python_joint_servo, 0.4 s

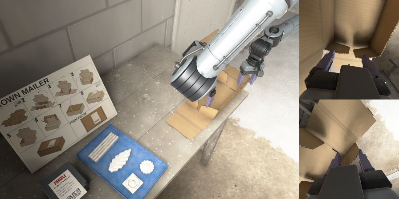R joints -10 35 -60 106 -20 -69 123, 132 -117 836, 0 0 -100, -61 -79 0, 54. L joints 16 43 -69 106 -59 -55 34, 218 175 870, 0 0 -100, -100 3 0, 87. Torso joints 646. Base. Camera -90 857 1630, 45 -50 -74, -72 -69 3
right.servo_j([-0.177, 0.607, -1.050, 1.844, -0.354, -1.207, 2.139])
right.gripper.move(0.054)
left.servo_j([0.272, 0.742, -1.211, 1.855, -1.021, -0.967, 0.597])
left.gripper.move(0.087)
torso.move(0.646)
base.move(0.000, 0.000, 0.000)

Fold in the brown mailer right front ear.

right.servo_j([-0.005, 0.499, -1.084, 1.740, -0.686, -1.217, 1.840])
left.servo_j([0.261, 0.743, -1.228, 1.843, -0.975, -0.968, 0.572])
left.gripper.move(0.089)
